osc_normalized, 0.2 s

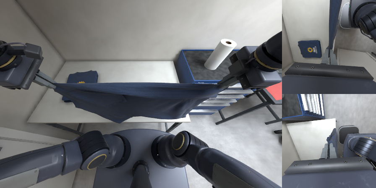R 256 -300 1317, 19 0 -98, -98 0 -19, 4. L 256 329 1317, 19 0 -98, -98 0 -19, 4. Base. Head 0 57. Camera 40 1 1588, 54 0 -84, 0 -100 0

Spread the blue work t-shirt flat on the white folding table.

[-0.007, 0.001, -0.028, 0.000, 0.000, 0.000, 1.00, -0.003, -0.002, -0.030, 0.000, 0.000, 0.000, 1.00, 0.000, 0.000, 0.000, 0.000, 0.000]
